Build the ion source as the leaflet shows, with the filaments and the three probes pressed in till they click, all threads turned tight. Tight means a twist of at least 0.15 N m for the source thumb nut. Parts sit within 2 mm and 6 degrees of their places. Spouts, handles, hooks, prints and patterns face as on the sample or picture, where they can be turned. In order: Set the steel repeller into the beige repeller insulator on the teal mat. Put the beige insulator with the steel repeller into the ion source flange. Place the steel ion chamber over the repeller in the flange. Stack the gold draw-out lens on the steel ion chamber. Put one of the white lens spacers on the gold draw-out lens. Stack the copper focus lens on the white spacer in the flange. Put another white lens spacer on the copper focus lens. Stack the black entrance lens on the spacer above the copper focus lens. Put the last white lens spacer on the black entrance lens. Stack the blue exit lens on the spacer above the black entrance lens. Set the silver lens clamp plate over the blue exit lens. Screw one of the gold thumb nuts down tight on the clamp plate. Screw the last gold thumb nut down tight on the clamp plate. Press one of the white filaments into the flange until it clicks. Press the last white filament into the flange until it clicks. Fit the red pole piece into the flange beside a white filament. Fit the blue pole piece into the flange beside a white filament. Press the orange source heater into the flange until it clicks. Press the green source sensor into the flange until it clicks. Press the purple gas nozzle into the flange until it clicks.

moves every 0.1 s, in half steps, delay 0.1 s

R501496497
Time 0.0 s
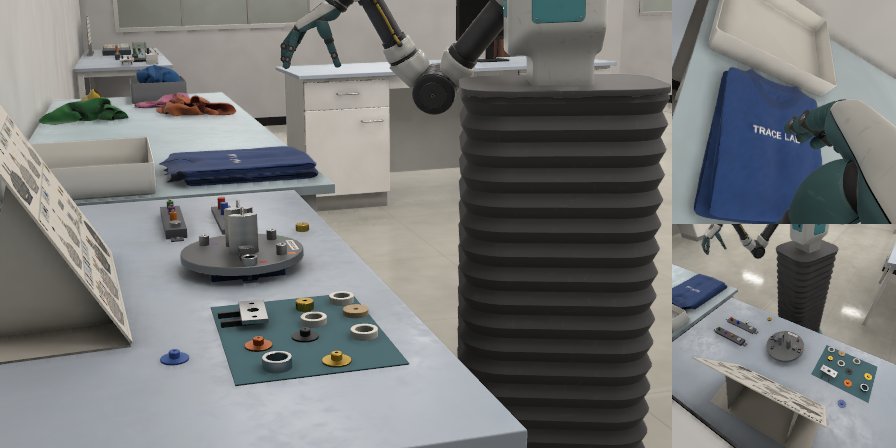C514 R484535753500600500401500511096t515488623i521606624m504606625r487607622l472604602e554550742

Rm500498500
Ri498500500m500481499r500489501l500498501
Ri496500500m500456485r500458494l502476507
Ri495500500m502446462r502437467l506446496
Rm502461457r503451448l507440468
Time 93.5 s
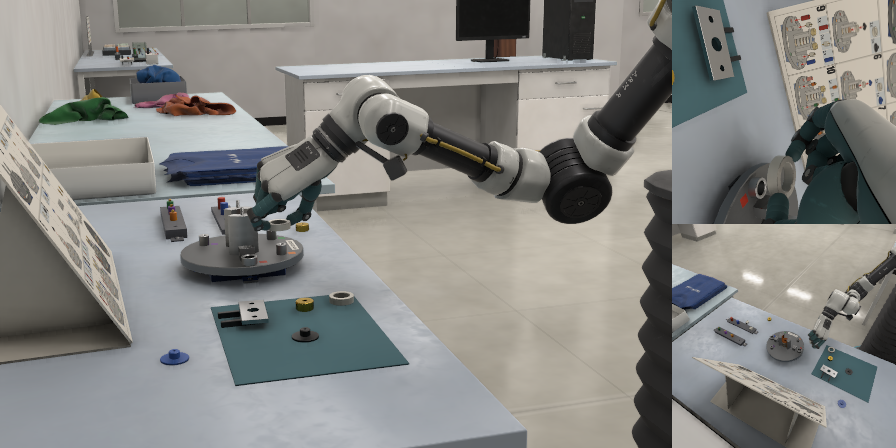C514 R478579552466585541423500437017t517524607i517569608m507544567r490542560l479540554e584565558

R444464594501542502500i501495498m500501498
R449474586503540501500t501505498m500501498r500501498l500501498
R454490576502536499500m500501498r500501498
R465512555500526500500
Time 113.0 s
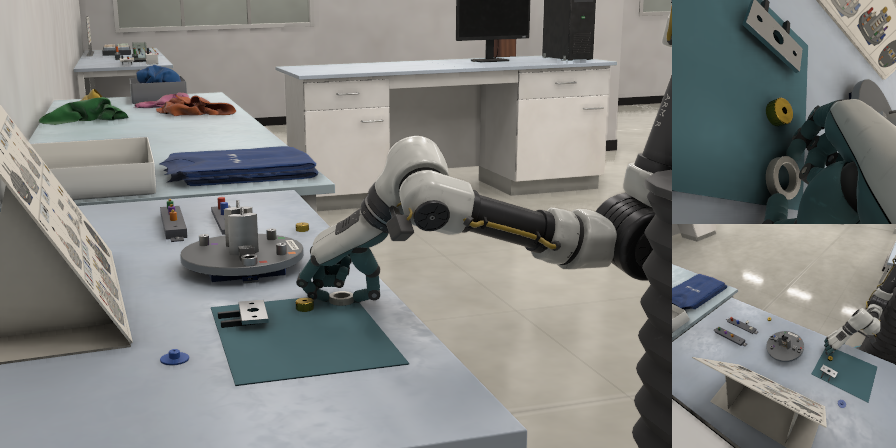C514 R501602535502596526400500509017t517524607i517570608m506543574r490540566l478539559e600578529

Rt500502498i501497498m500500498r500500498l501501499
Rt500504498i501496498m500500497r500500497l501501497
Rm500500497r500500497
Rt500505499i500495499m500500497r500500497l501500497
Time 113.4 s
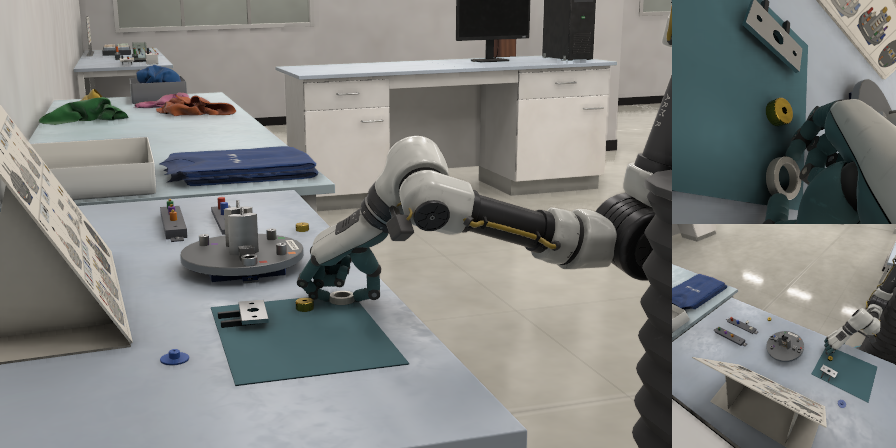C514 R501602535502596526400500509017t517524606i517569607m506543573r490540565l479539559e600578529

Rm500500497r500500497
Rt501505499m500500497r500500497l500500498
R502494499i501495499m500500497r500500497l500500498
R502490499
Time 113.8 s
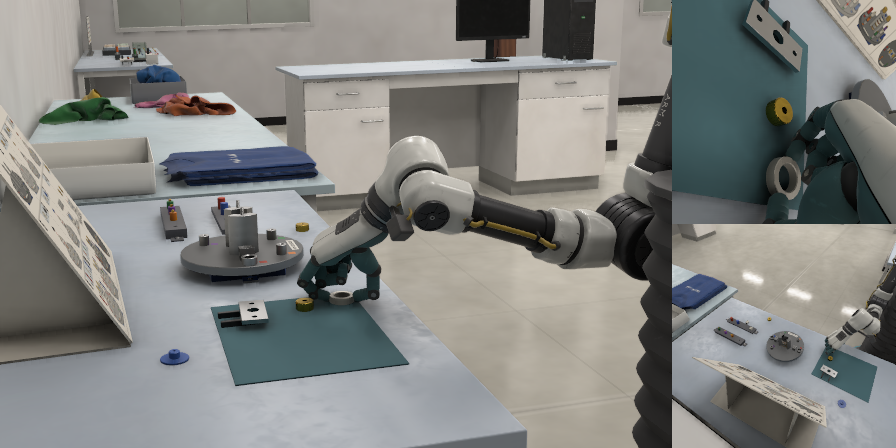C514 R501602535502596526400500509017t517524606i517569607m507543568r490540560l479540555e600578529

R496482505m500500497r500501498l500501498
R488476512500498500500
R473464530500492500500
R457454549500488500500m500501498r499501499l500501499
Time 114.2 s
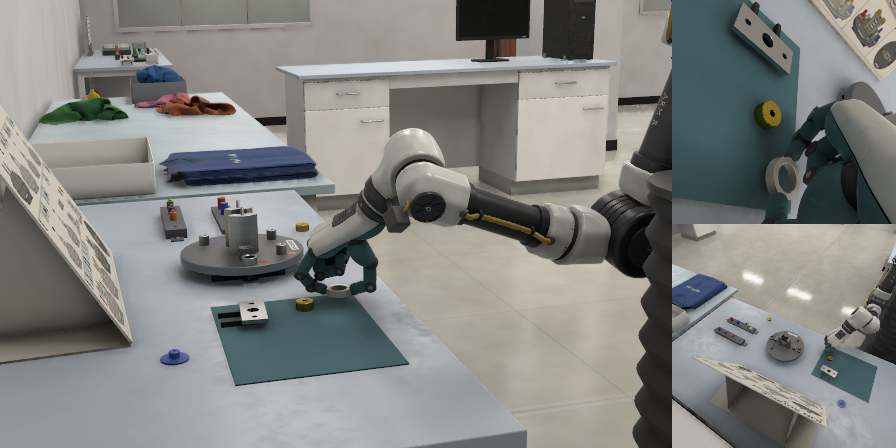C514 R500599537502596526400500508017t517524607i517569608m507543564r490541558l479541552e598578530

R440442568500484500500
R434438577500484500500
R432434578500482500500m500501500r500501499
R432432578501482502500
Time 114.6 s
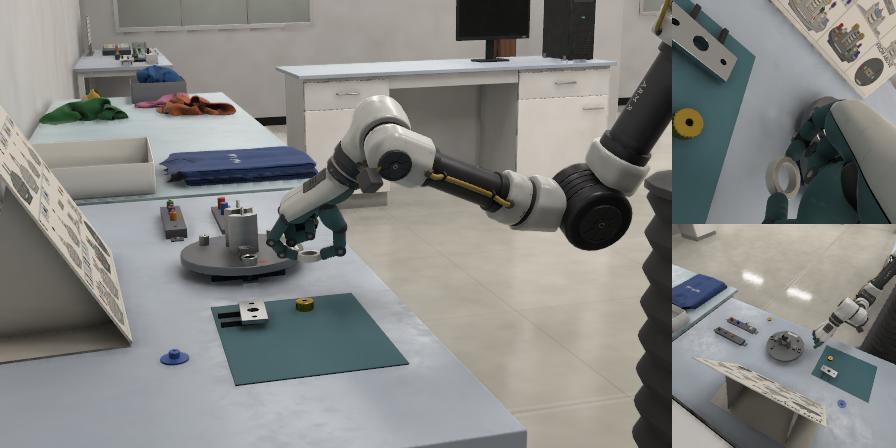C514 R488589550500596527400501498017t517524607i517569608m507544563r490542557l478541551e587572544

R432430578501482502500
R433432579501482502500
R433434579498482501500
R431434580498482501500
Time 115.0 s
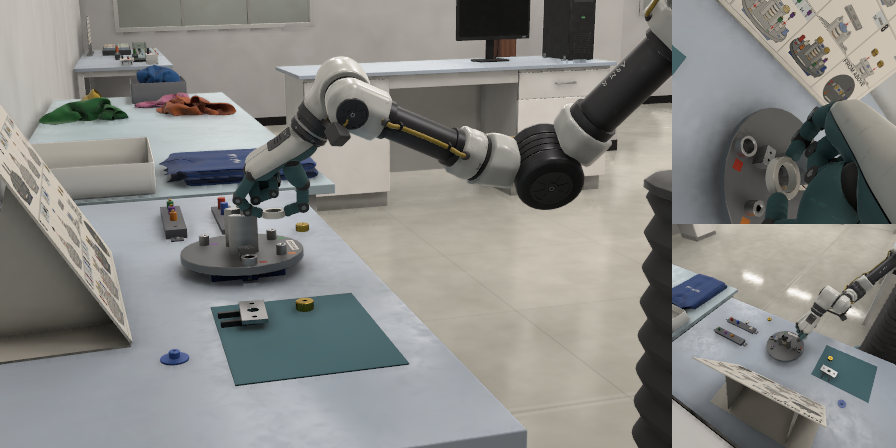C514 R474577566497596527401501485018t517524607i517569608m507545563r490542556l478541551e575560557

R436456573501484502500
R449492558501486502500
R467530538
R486548520501496502500
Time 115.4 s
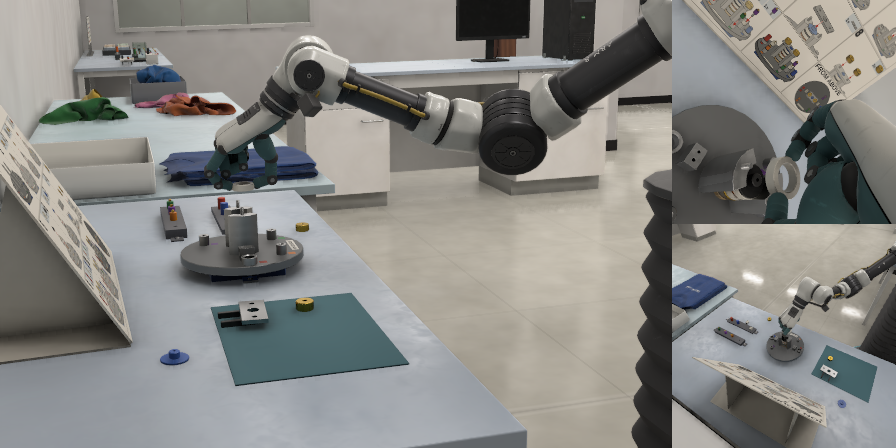C514 R462572579494596526403501475018t517524607i517569608m507545563r490542556l478541551e564547561

R498544504
R503526498
hold
hold
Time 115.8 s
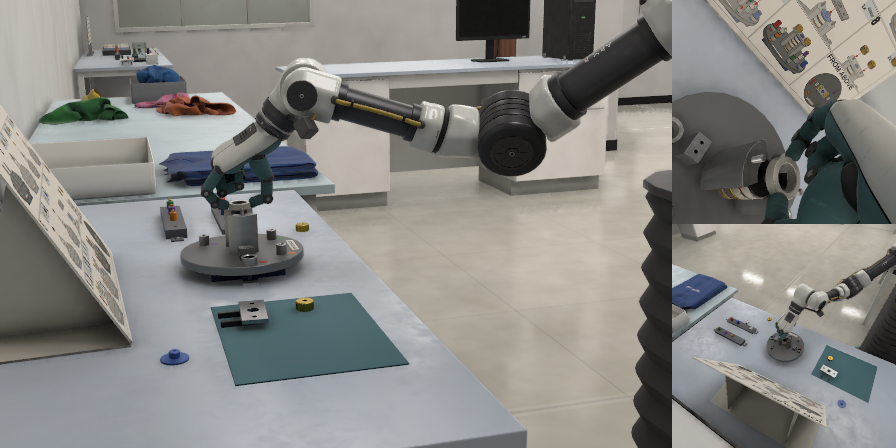C514 R461579581493596526403500474018t517524607i517569608m507545563r490542556l478541551e564548560

hold
R504498495
R504500495502500499500
R503502493
R502502496
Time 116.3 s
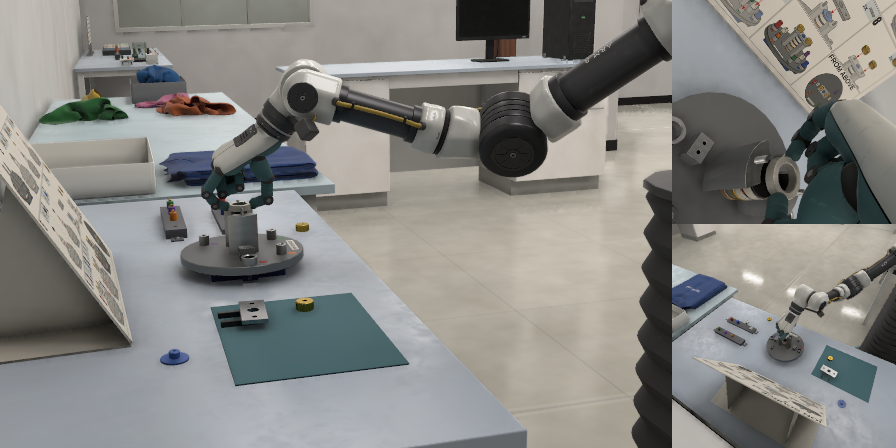C514 R461580580493596526403500475018t517524607i517569608m507545563r490542556l478541551e564548560

R503502498
R504502500
hold
hold
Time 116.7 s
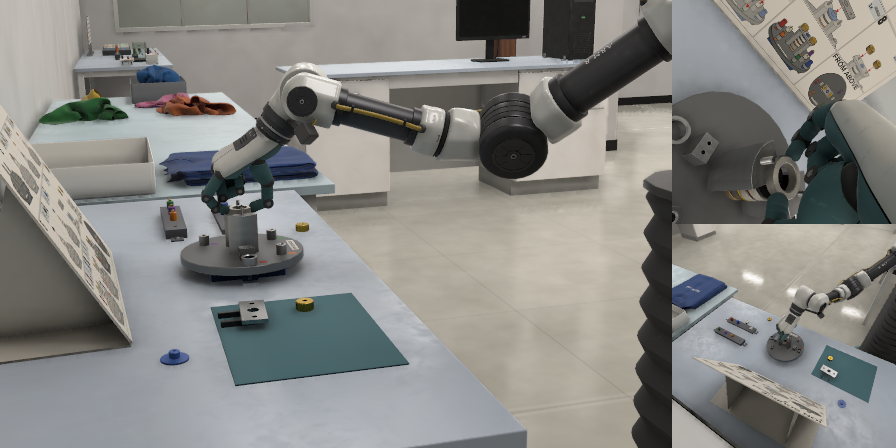C514 R461581580494596527403501474018t517524607i517569608m507545563r490542556l478541551e564549559

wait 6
R503502498
R503508498
R504510500
R503506501
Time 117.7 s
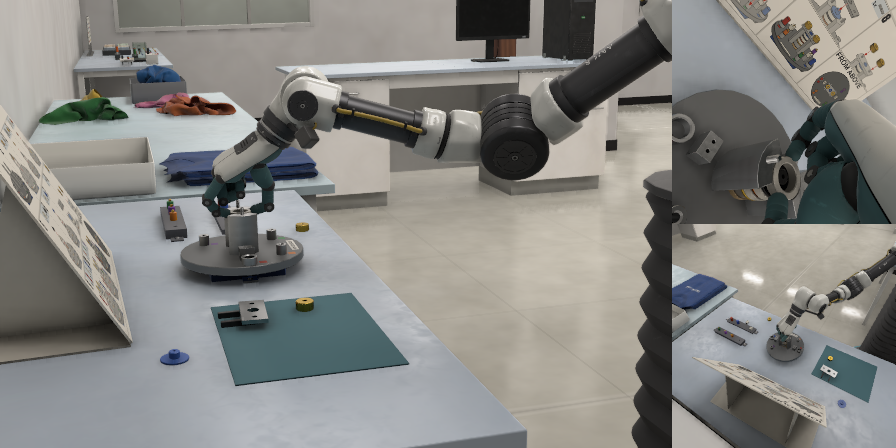C514 R461582580494596527403501475018t517524607i517569608m507545563r490542556l478541551e564549559

hold
hold
hold
Rt500504499i500496499
Rt500501500i500499500
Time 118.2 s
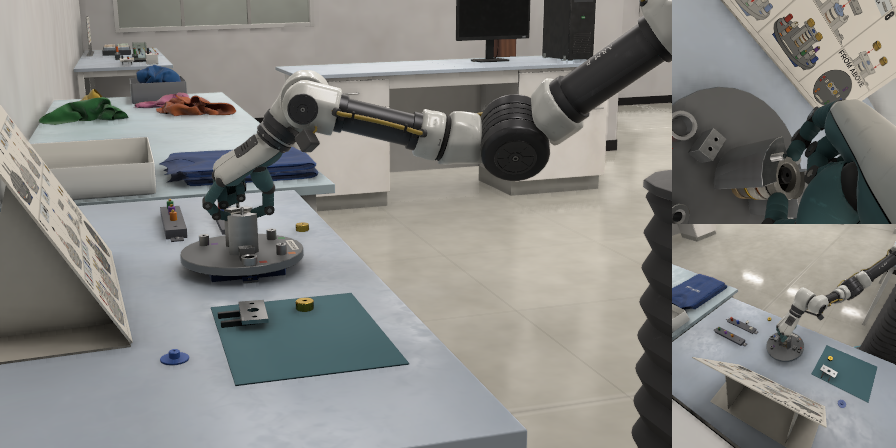C514 R462583580494596527403501475017t517524607i517569608m507545563r490542556l478541551e564549559

Rt500499500i500501500
Rt500496500i500503500
hold
hold
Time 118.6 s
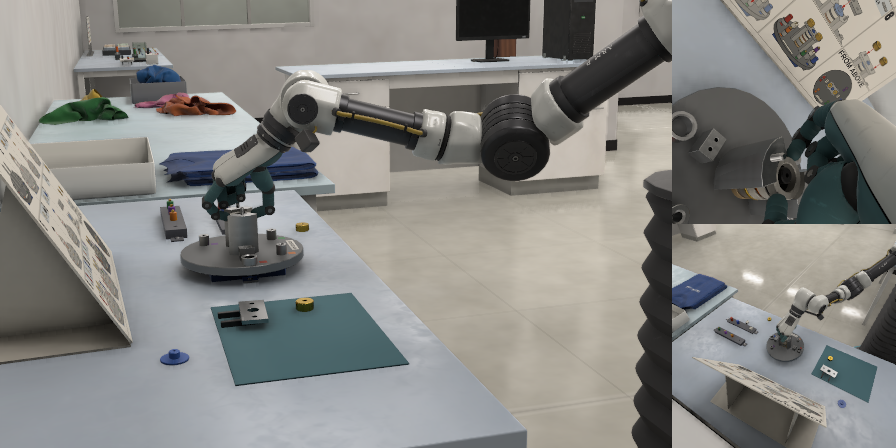C514 R461583580494596527403501475020t517523607i517570608m507545563r490542556l478541551e564549559

Ri500501500m500499504r500499502l500499502
Rt500501500m500500506r500498506l500498505
R503492498t499501500m500500506l500499504
R503480498m500500506
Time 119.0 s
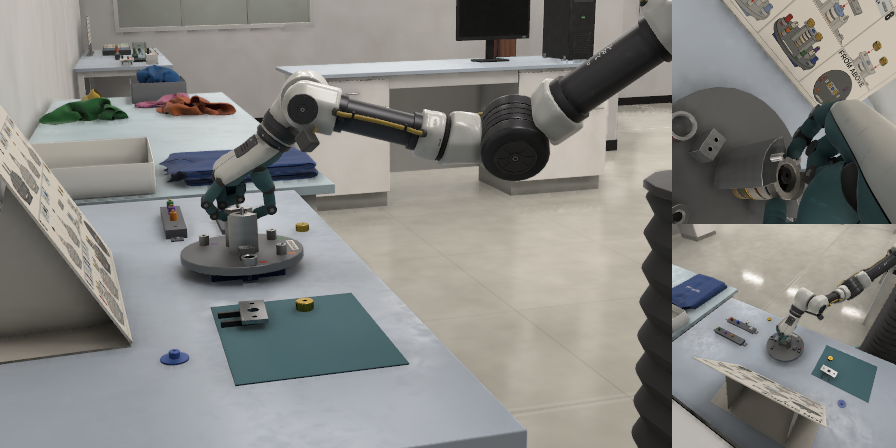C514 R461583580494596527403501475023t517520607i517572608m507544567r490541559l478540554e564549559

R502464496m500499505r500500502l501500502
R501442486497502499500r500500502
R498434466492502498500r500500502l500500502
R494458431490500499500m500500501r500500502l500500502
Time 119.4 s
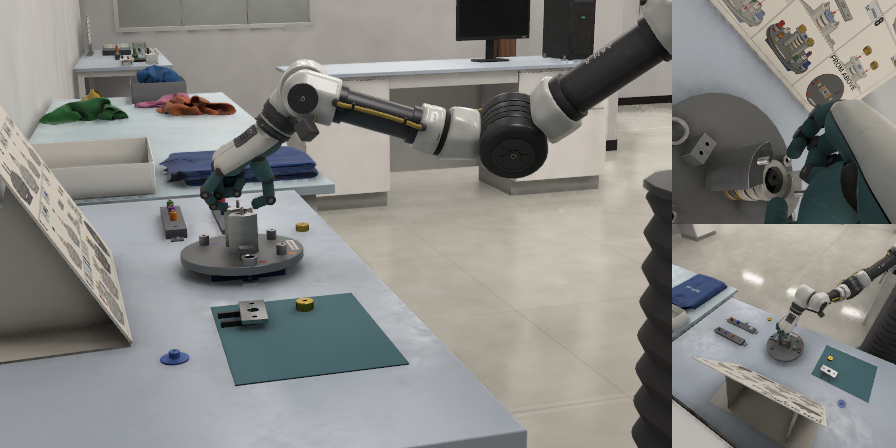C514 R462578579494596526403501475022t517521607i517572608m507544573r490540563l479540557e564548559

R493498402492500498500r500500502
R492526384491500496500
R490528378492500498500l501499501
R489528381490500499500
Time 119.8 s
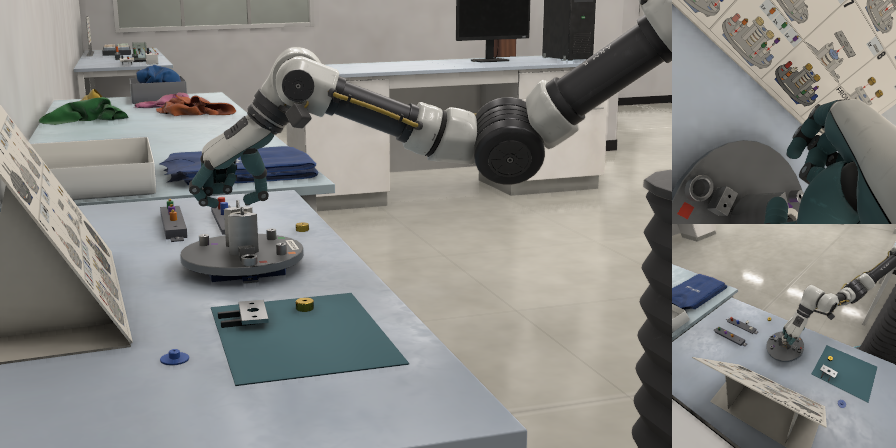C514 R460575566495598521403501475022t516521607i517572608m507544574r490540565l478540559e560550551

R492528381492500498500
R491528382490500499500
R491528382492500498500
R491528382490500499500
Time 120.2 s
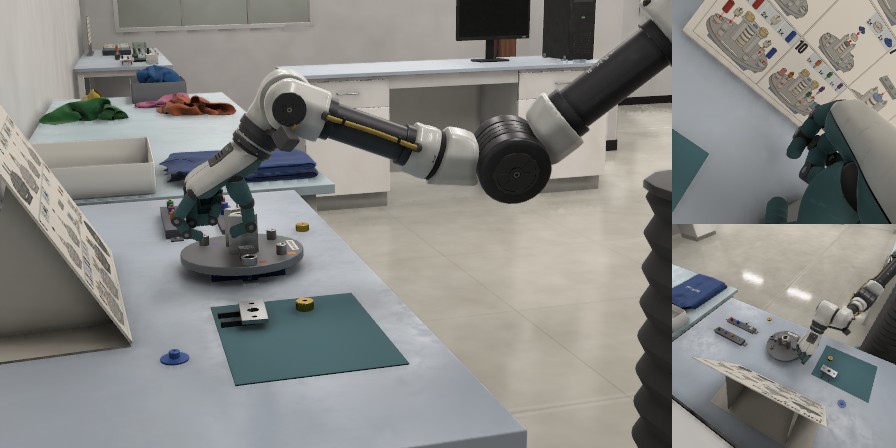C514 R457582540497599514403501475022t516521607i517572608m507544574r490540566l479539560e559553535

R492528381492500498500
R492528381490500499500
R491526382490500499500
R491528382492500498500
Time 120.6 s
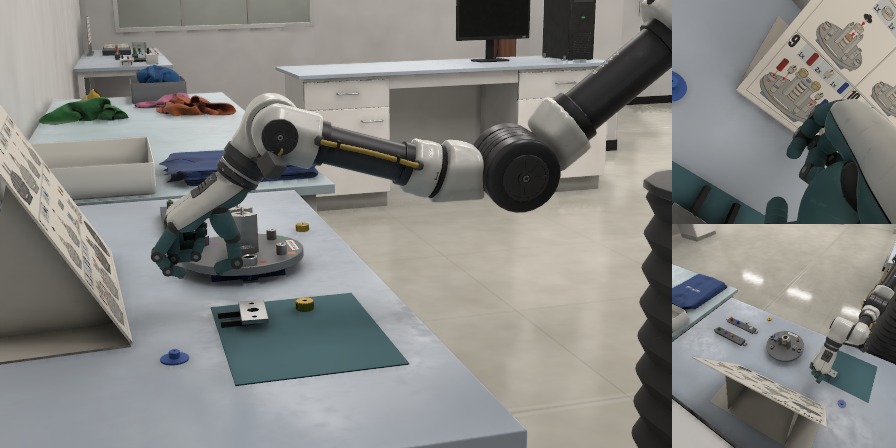C514 R455588517498600508403500475022t516521607i517572608m507544574r490540566l479539560e557553520

R492526384492500498500
R493524395492498498500
R496518414493500500500
R497510448496500500500
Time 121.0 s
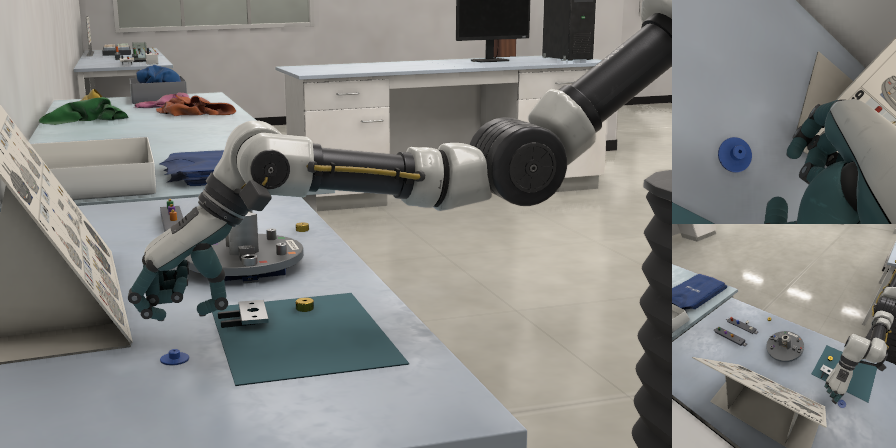C514 R453594495500600502403501475022t516521607i517572608m506544574r490540566l479539560e555548508

hold
hold
hold
hold
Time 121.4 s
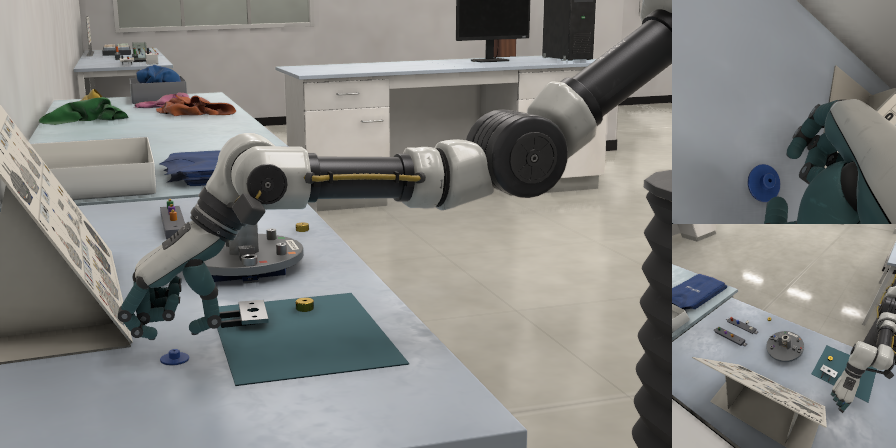C514 R452596488500600500403501475022t516521607i517572608m507544574r490540566l479539560e554545504

hold
R502506496t501505500i500495500
R501514495
R501520495i500495500
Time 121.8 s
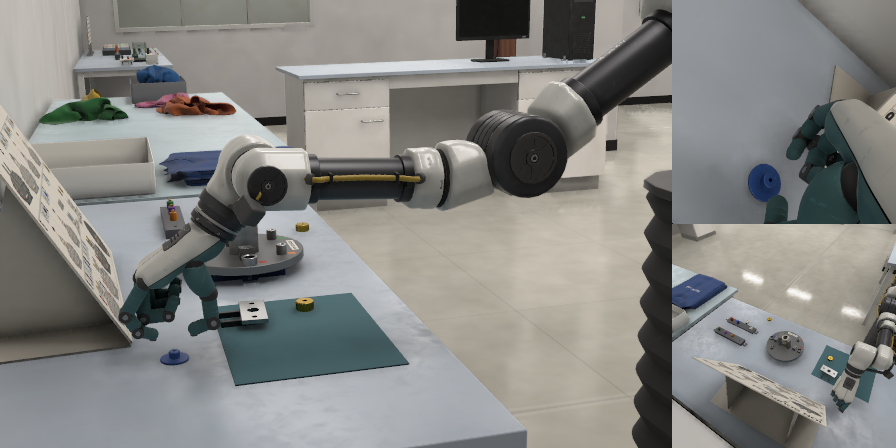C514 R452597488500600500403500475018t517524607i517570608m507544574r490540566l479539560e554545504

R501518497t500502500i501495500
R503518498i501495500
R504514500t500502500
R504508500t500503500
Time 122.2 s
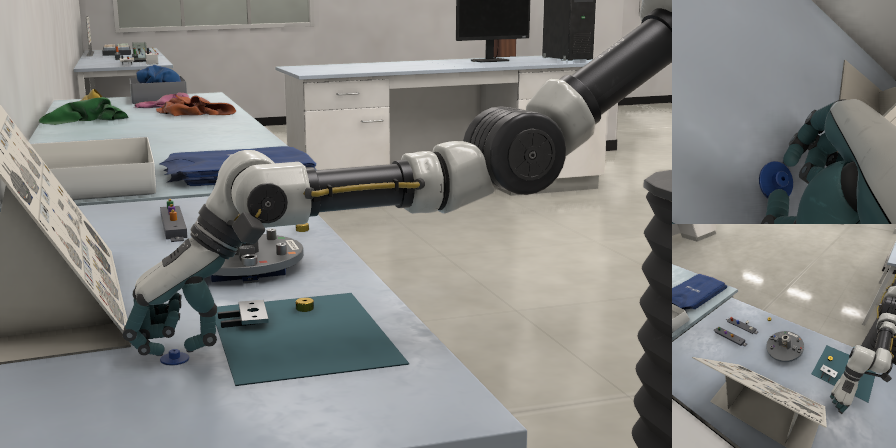C514 R452601488500600500403500475012t517527607i518563608m507544574r490540566l479539560e554544504

Rt501504500
Rt500501499i500498499
R502496499t500503498i500495498m500500498r500500498l500501498
Rt500505497i501493497m500500497r500500497l501500497
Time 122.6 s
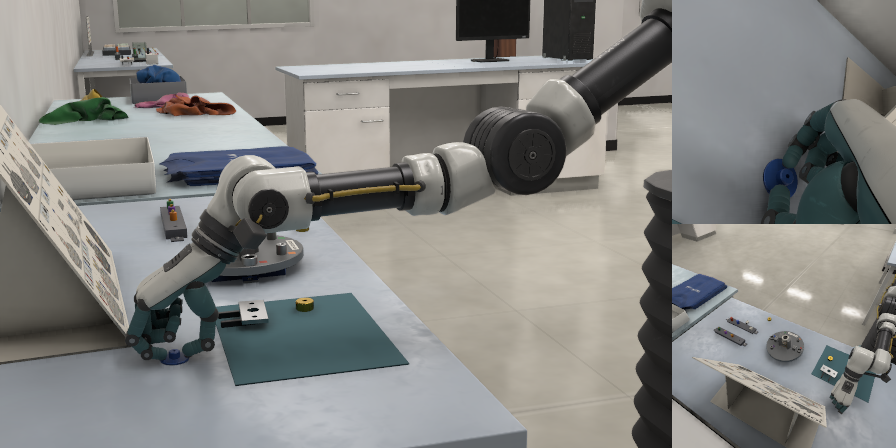C514 R452602488500600500403500475007t518530606i518562607m507544574r490540566l479539560e554544504

Rt500501501i500502501m500500501r500500501l500500501
Rt500499501l500500502
Ri499505502
Rt500503500i500497500
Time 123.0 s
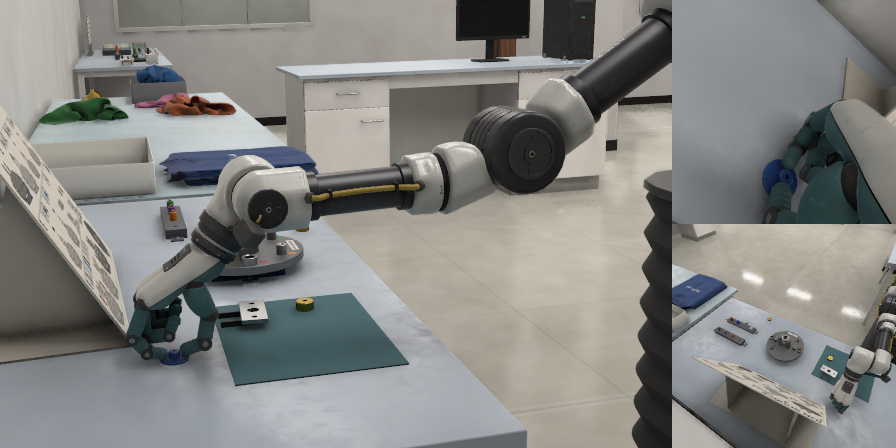C514 R452602488500600500403500475005t518532606i518561608m507544574r490540566l479539559e554544504

Rt500504500i500495500
Rt500504500i501495500
Rt500499500i500499500
Rt500501499i500497498m500500499r500500499l500500499
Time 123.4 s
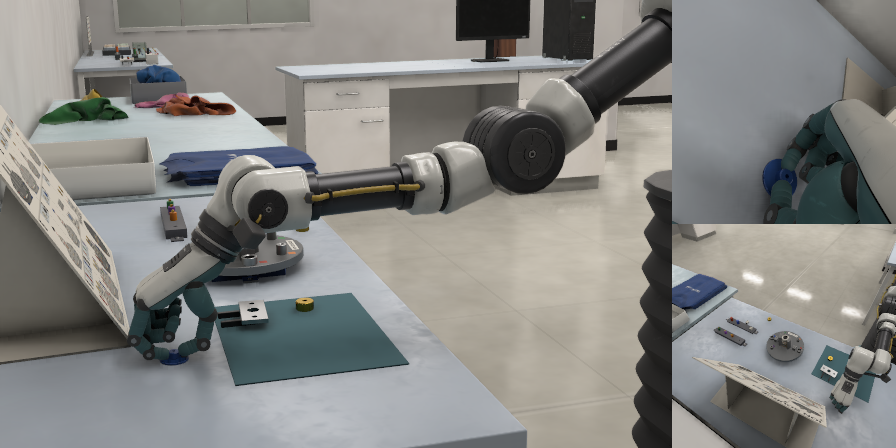C514 R452602488500600500403500475002t517534607i518559608m507544575r490540566l479539560e554544504

Rt501505497i501495496m500500497r500500497l500500497
Rt501507496i501493496l501500497
Ri501494497m500500497r500500497
Rt500507497i501493497m500500497r500500497l501501498
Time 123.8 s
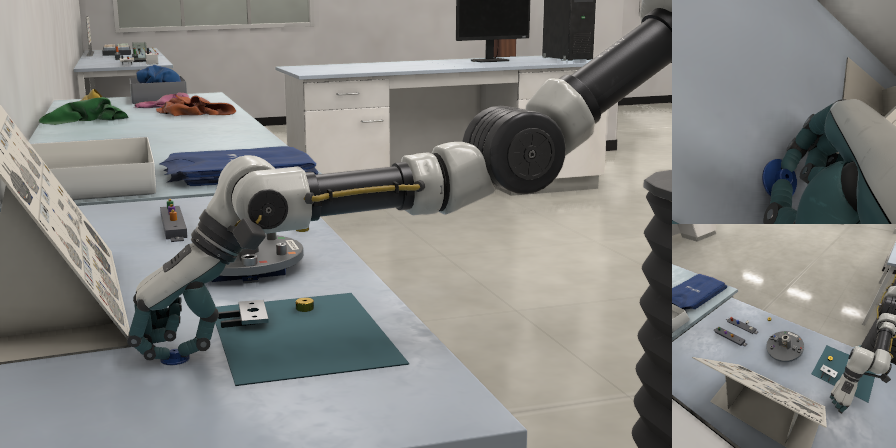C514 R452602488500600500403500475001t518535605i518558607m507544572r490540563l479539557e554544504

Rm500500497r500500497l500500498
R502494499m500500497r500500497l500500498
R502492499m500500497r500500497l500500498
R503490498
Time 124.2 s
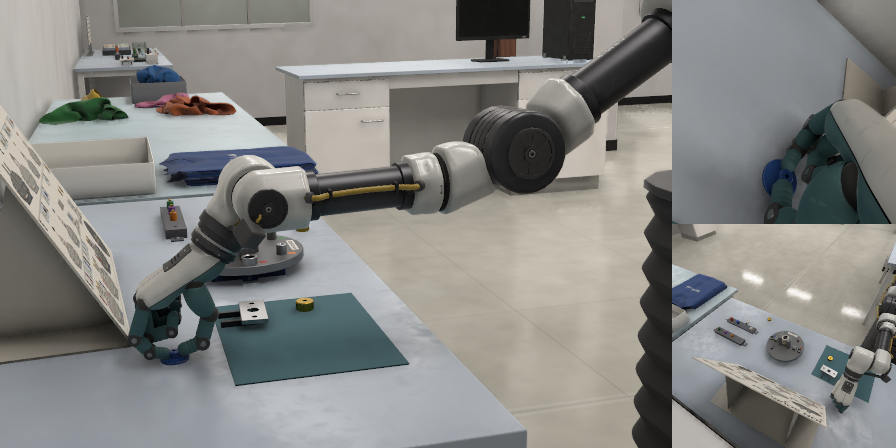C514 R452602488500600500403500475001t518535606i518558608m507544568r490540560l479540554e554544504

R504482500t501507497m500500497r500501498l500501498
R504474500
R504462519
R506454541m500501498r499501498l500501499
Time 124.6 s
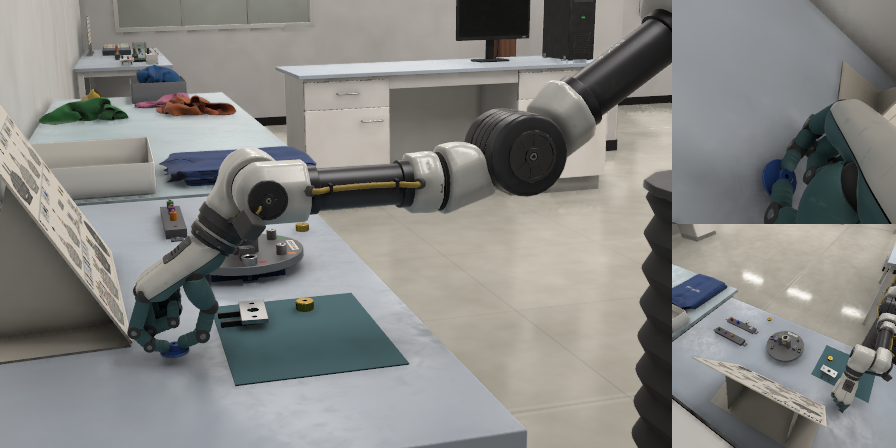C514 R452600488500600500403500475001t518535606i518558608m507544565r490541558l479541552e554545504

R509454574
R512458595
R513464608r500502499
R513464611
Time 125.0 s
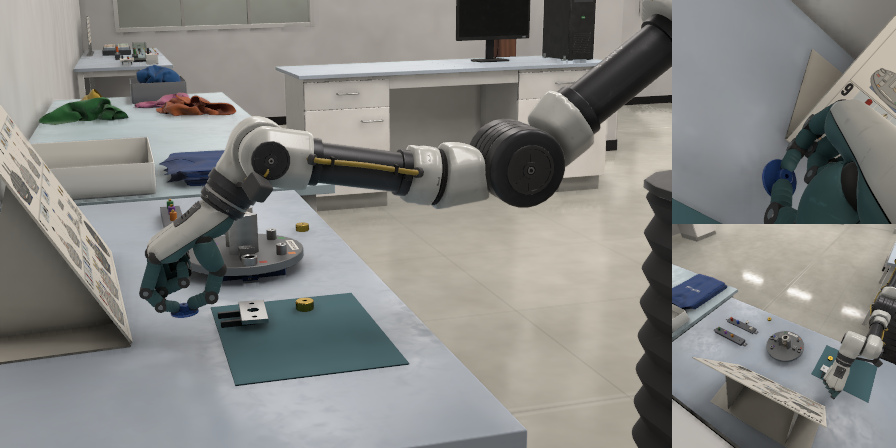C514 R454592503500600500403500475001t518535606i518558608m507545563r490542556l478542551e556549512

R513464611
R513462611
R514464610
R514462613
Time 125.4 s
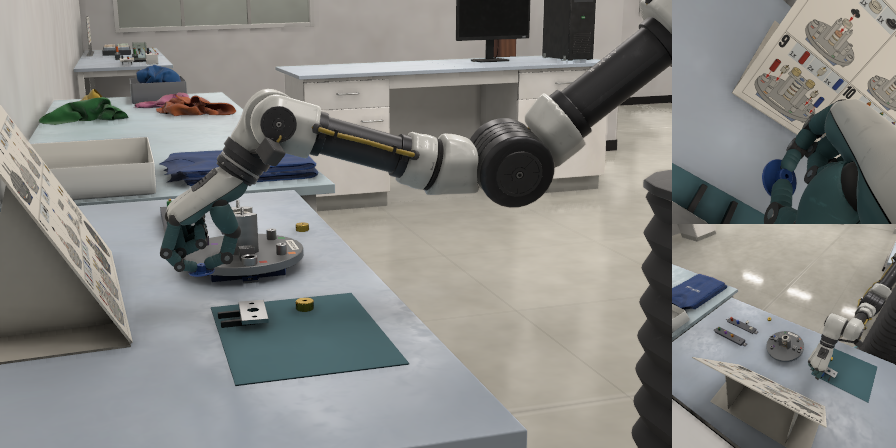C514 R456585524500600500403500475001t518535606i518558608m507545563r490543556l478542551e557552526

R514464610
R513464611
R513464611
R514464610
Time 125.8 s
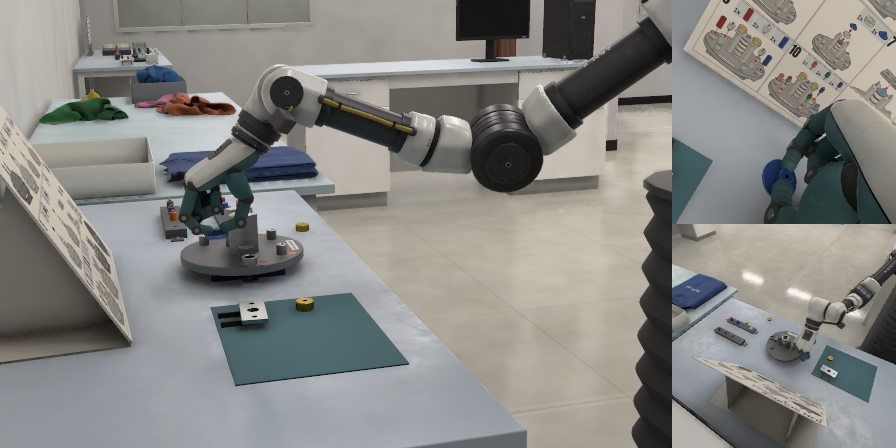C514 R458579546500600500403500475001t518535606i518558608m507545563r490543556l478542551e558550542

R514462610
R514464610
R511474605
R512494595
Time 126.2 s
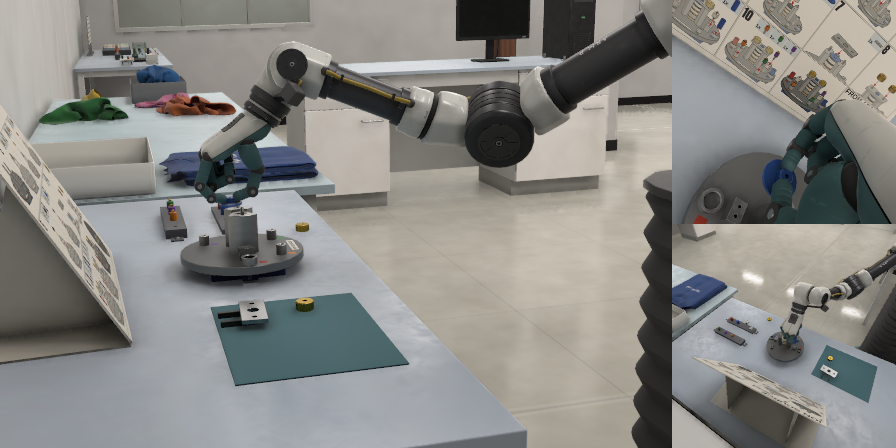C514 R460573568500600500403500475001t518535606i518558608m507545563r490543556l478542551e559544557

R509516567
R507534535
R505530509
R504516500
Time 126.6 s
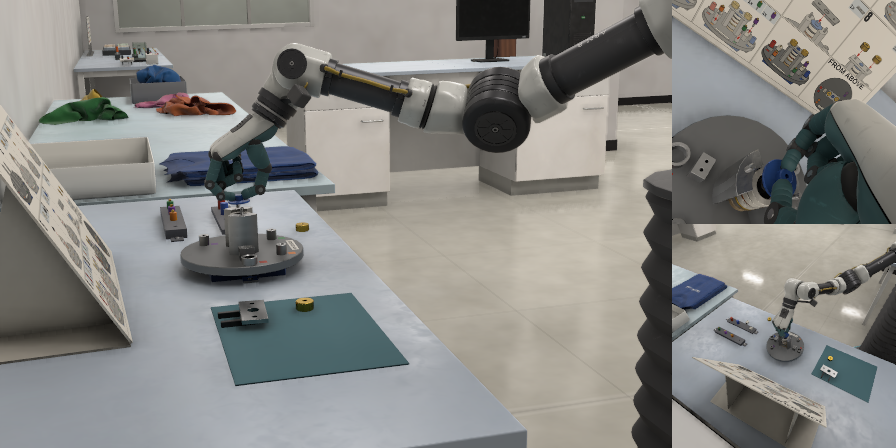C514 R461576579500600500403500475001t518535606i518558608m507545563r490543556l478542551e559540563

hold
R503496498
Ri502492495
hold
R503498498
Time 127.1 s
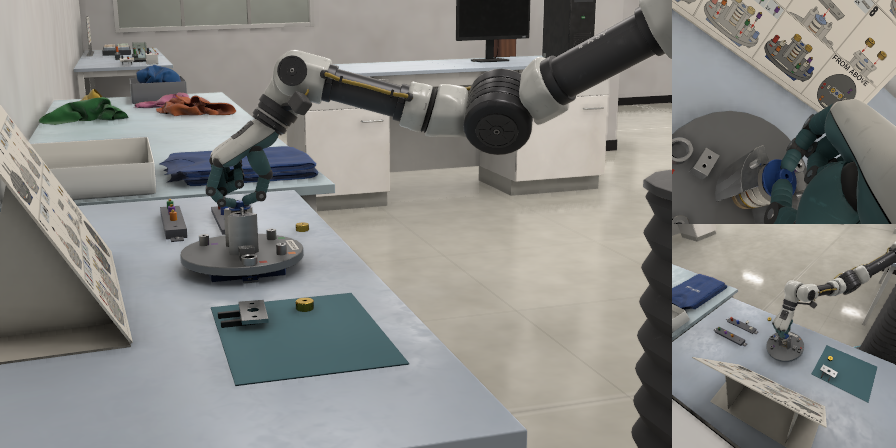C514 R461579580500600500403500475001t518535606i518558608m507545563r490543556l478542551e560540563

R503502498
R505504497
R503504498
R503502498
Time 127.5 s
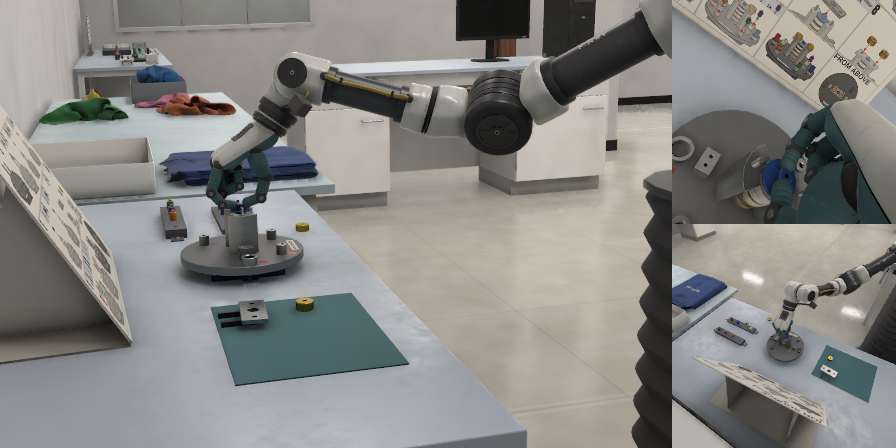C514 R462580579500600500403500475001t518535606i519558608m507545563r490543556l478542551e560541563

R503502498
hold
hold
R502496499
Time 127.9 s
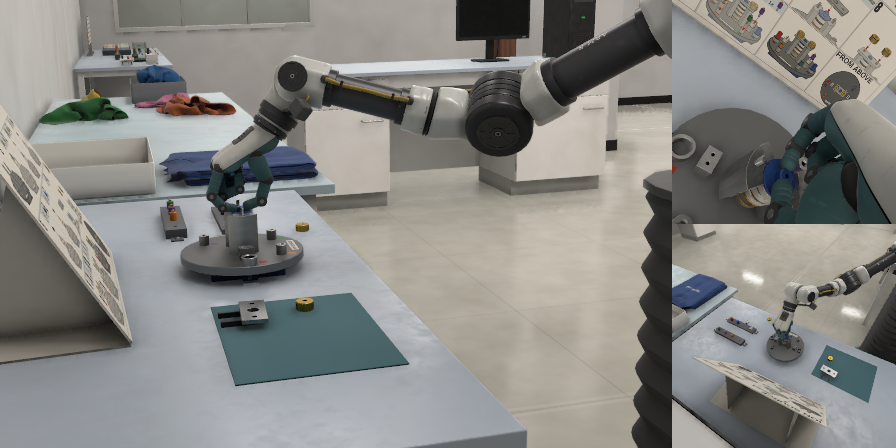C514 R462581580500600500403500475001t518535606i519558608m507545563r490543556l478542551e560541563

hold
hold
R503498501
hold
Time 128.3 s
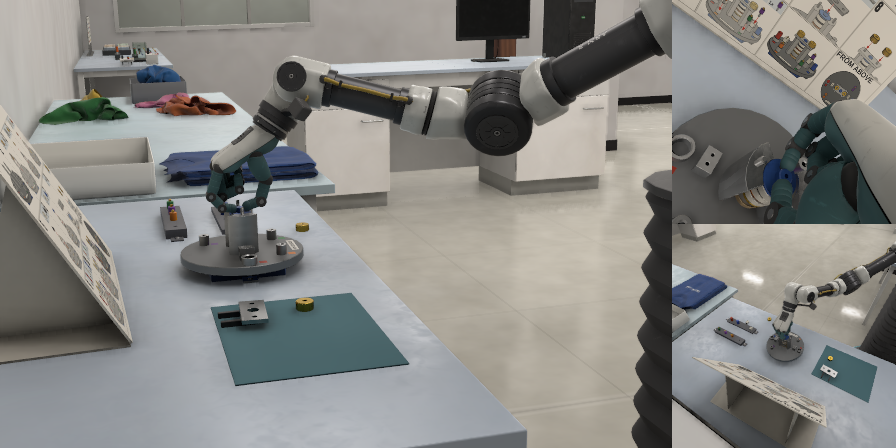C514 R461581580500600500403500475001t518535606i519558608m507545563r490543556l478542551e560541563

hold
R503496498
hold
hold
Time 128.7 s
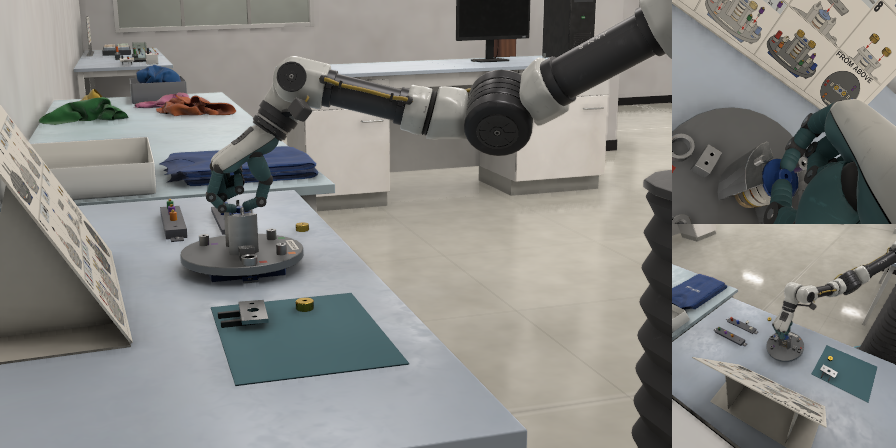C514 R461581580500600500403500475001t518535606i519558608m507545563r490543556l478542551e560541563

Rt500503499i500496498
Rt500501500i500499500
Rt500498500i500502500
Rt500496500i500504500
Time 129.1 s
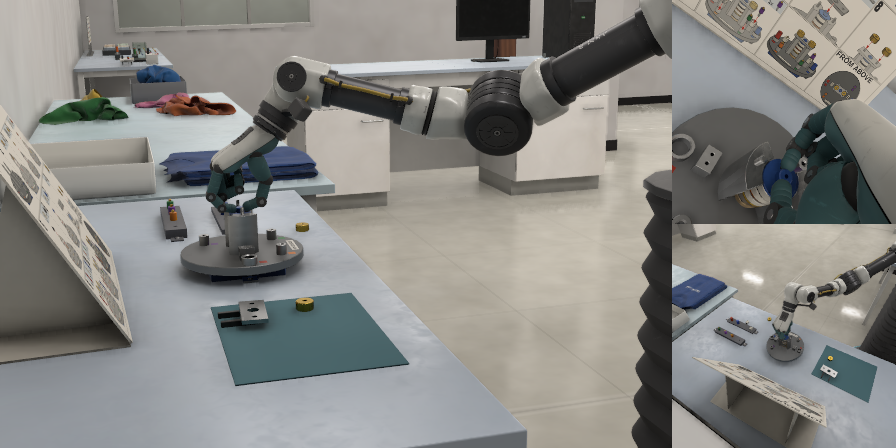C514 R461581580500600500403500475002t518534606i519558608m507545563r490543556l478542551e560541563

Rt499490500i499511500m500499503r500499502l500499502
Rt499489499i498516499m500499507r500496503l500498504
Rt499491500i498515499m500498507r500499505l500499503
Ri498508500m499500506r500499503l501498503
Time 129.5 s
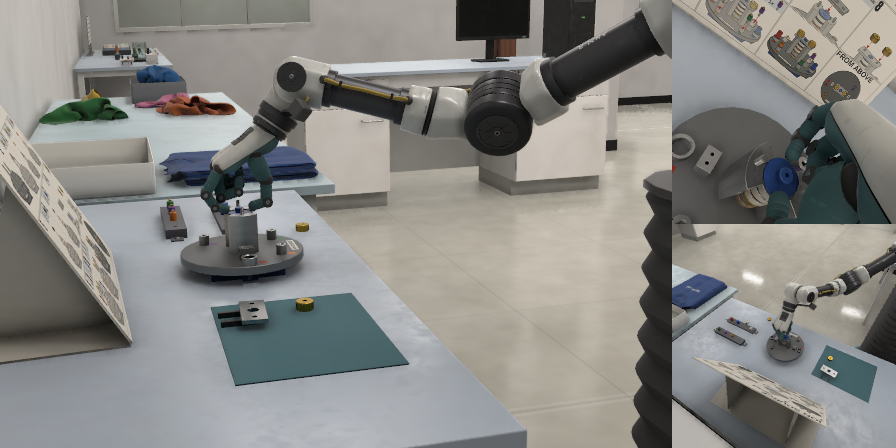C514 R461581580500600500403500475016t517525606i518569607m507544566r490541558l478540553e560541563

Ri499499500m499500504r500501505l501498503
Ri500496501m500500503l501499503
Rm500500502
Rr500500502
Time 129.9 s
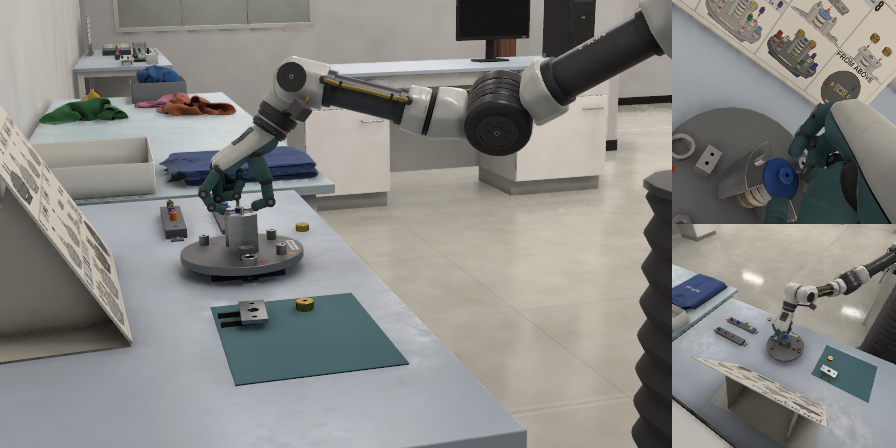C514 R461581580500600500403500475023t517521606i516574608m506543573r490541564l479538558e560541563

Rl500500501
Rr500499501
R503488498r500499501l500501501
R503476498
R506464487
R509462469500502500500
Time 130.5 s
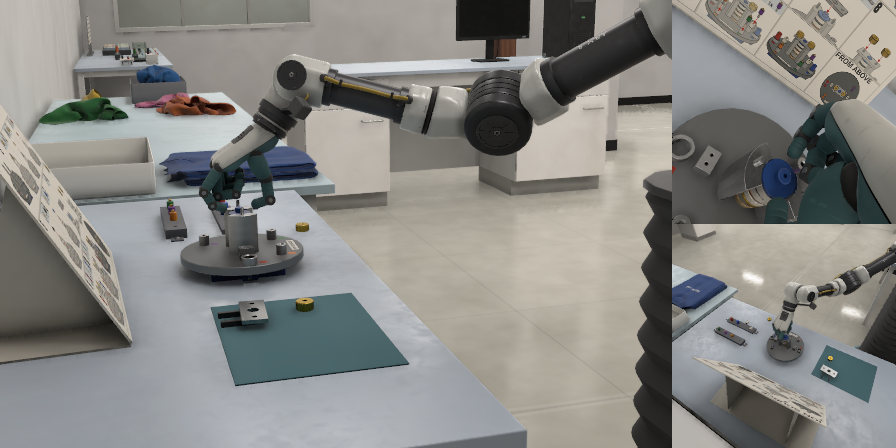C514 R461580580500600500403500475022t517521606i517573608m506543574r490540566l478539559e560541563

R514476438500504500500
R519498410
R522518392500504500500
R522528384
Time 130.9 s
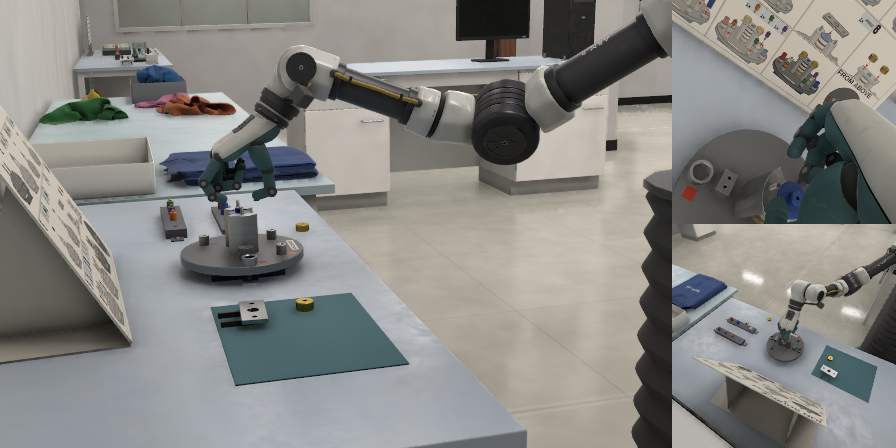C514 R463576570500600500403500477022t517521606i517573608m506543574r490540566l478539559e563545562

R522528384500504500500
R522528384
R523526386500504500500
R523526386
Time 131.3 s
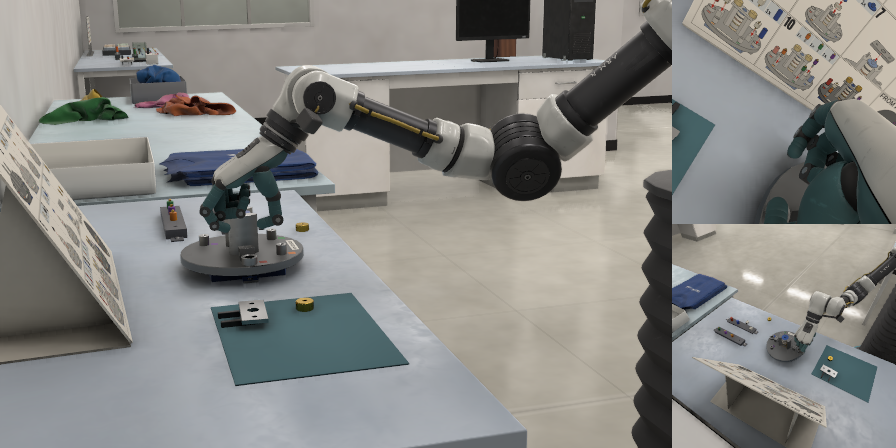C514 R467581550500600500402500479022t517521606i517573608m506543574r490540566l478539559e567556550

R522526389500504500500
R522528389
R518532408500502500500
R513540439
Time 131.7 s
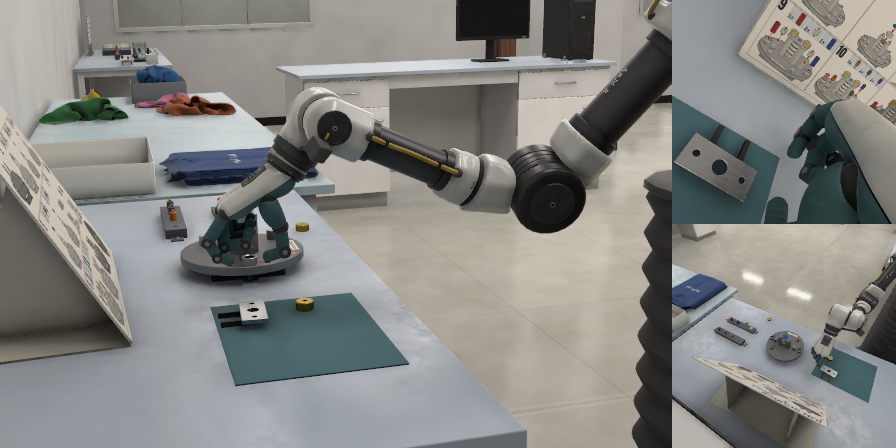C514 R471587526500600500402500481022t517521606i517573608m506543574r490540566l478539559e570564534

R506534471500502500500
R504518491
hold
hold
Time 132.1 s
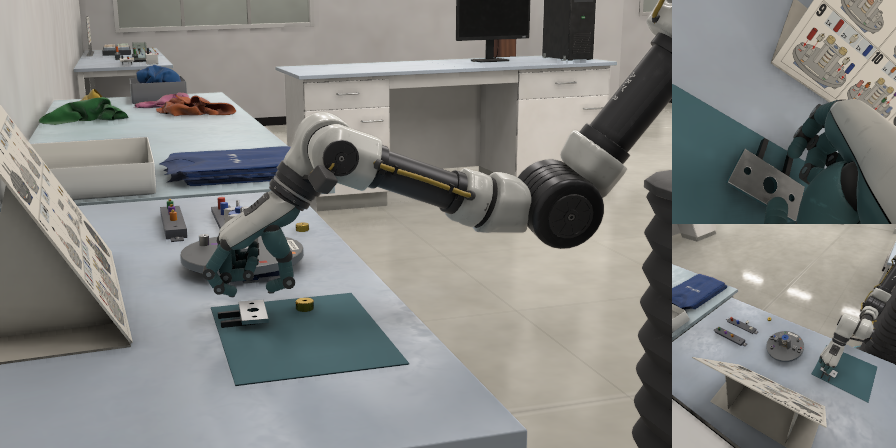C514 R472594518500600500402500482022t517521606i517573608m506543574r490540566l478539559e572566527

hold
R503506498
R502516499500502500500
R502522499
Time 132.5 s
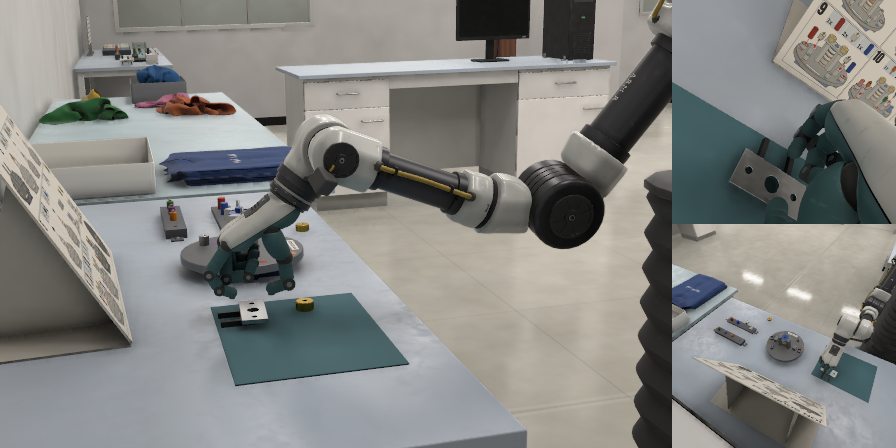C514 R472595518500600500402500482022t517521606i517573608m506543574r490540566l478539559e573566527

R502520499
R503518498
R502514499
R502508499
